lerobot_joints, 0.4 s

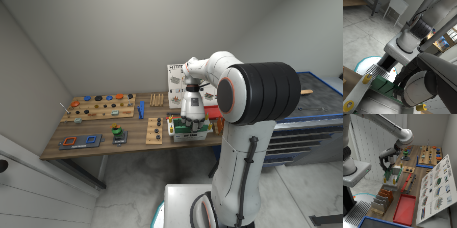R joints -7 17 102 -38 121 142, 441 38 134, -1 1 -100, -100 -3 1, 5, tips 21 51 176, 33 76 178, 9 78 178, -14 61 79, -31 59 72. Torso joints 496. Base. Camera 20 157 710, 66 0 -75, 1 -100 0
{"j1.pos": -6.6, "j2.pos": 17.3, "j3.pos": 102.2, "j4.pos": -38.2, "j5.pos": 121.3, "j6.pos": 142.2, "grip.pos": 3, "thumb_x.pos": 21.2, "thumb_y.pos": 50.7, "thumb_z.pos": 176.0, "index_x.pos": 33.2, "index_y.pos": 75.8, "index_z.pos": 178.0, "middle_x.pos": 9.0, "middle_y.pos": 77.6, "middle_z.pos": 177.7, "ring_x.pos": -14.4, "ring_y.pos": 60.9, "ring_z.pos": 79.3, "little_x.pos": -31.1, "little_y.pos": 59.3, "little_z.pos": 72.0, "t1.pos": 495.8, "forward.pos": 0.0, "left.pos": 0.0, "turn_left.pos": 0.0}

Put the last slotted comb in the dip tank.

{"j1.pos": -6.4, "j2.pos": 19.1, "j3.pos": 103.6, "j4.pos": -35.3, "j5.pos": 116.5, "j6.pos": 144.3, "grip.pos": 0, "thumb_x.pos": 27.8, "thumb_y.pos": 81.6, "thumb_z.pos": 164.0, "index_x.pos": 29.8, "index_y.pos": 58.1, "index_z.pos": 170.2, "middle_x.pos": 7.7, "middle_y.pos": 64.1, "middle_z.pos": 170.1, "ring_x.pos": -14.9, "ring_y.pos": 60.8, "ring_z.pos": 79.3, "little_x.pos": -30.2, "little_y.pos": 58.9, "little_z.pos": 72.9, "t1.pos": 495.9, "forward.pos": -0.1, "left.pos": -0.1, "turn_left.pos": 0.0}
